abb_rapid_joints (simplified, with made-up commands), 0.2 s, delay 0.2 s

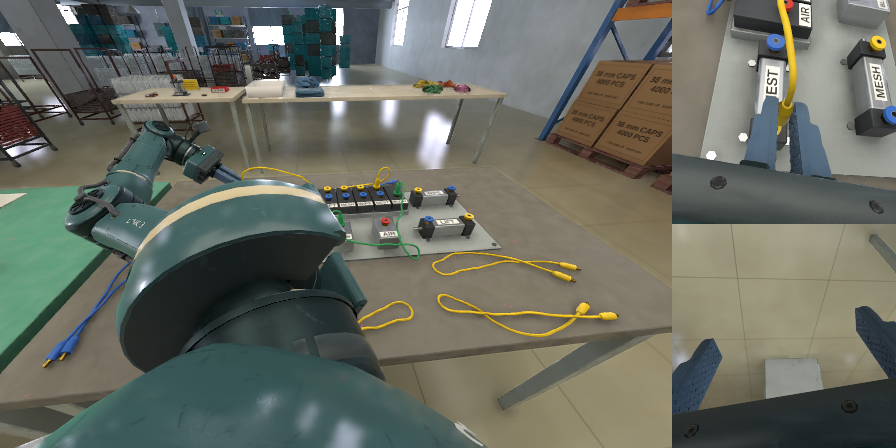R joints 115 93 -72 110 -82 112 -162, 335 -471 266, 34 0 -94, 0 100 0, 110. L joints 105 135 -83 54 125 -107 87, 24 696 114, 74 -31 -60, -38 -92 1, 11. Torso joints 261. Base. Head 68 39. Camera 62 79 420, 29 72 -63, 93 -38 0
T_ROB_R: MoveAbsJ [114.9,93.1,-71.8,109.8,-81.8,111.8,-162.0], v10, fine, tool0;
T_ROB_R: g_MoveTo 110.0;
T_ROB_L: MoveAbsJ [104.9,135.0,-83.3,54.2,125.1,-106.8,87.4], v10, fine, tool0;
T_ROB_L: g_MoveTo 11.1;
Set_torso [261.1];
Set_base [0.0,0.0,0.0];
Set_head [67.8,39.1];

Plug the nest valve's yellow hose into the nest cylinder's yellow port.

T_ROB_L: MoveAbsJ [106.6,134.5,-85.5,53.1,124.2,-105.9,85.9], v50, fine, tool0;
T_ROB_L: g_MoveTo 0.0;
Set_base [0.0,-0.1,0.0];
Set_head [67.6,39.1];
